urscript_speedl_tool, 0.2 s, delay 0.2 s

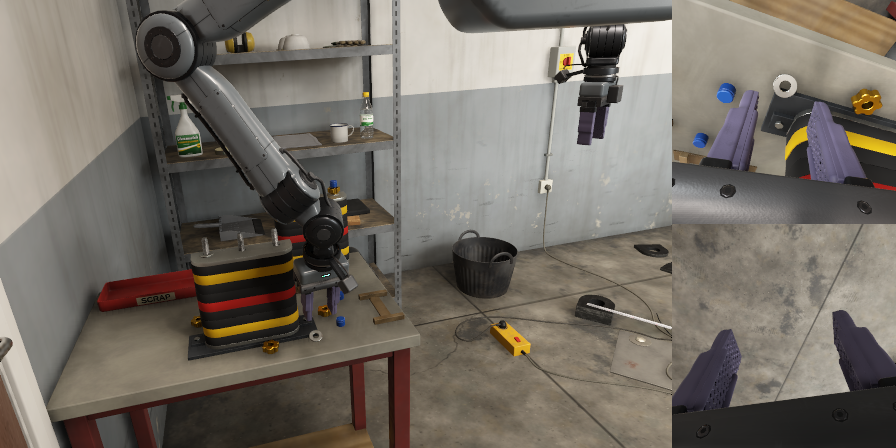R 580 225 1074, 0 100 0, 71 0 71, 76. L -58 484 801, -10 97 23, -92 0 -38, 41. Base. Camera 573, -2 36 93, 100 5 0

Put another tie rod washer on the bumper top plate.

speedl(in_tool([0.000, 0.000, 0.000, 0.00, 0.00, 0.00]), a=5) # right
rq_move(49) # right
speedl(in_tool([0.002, 0.000, 0.006, 0.00, -0.02, -0.02]), a=5) # left
rq_move(142) # left
set_base([0.000, 0.000, 0.00])
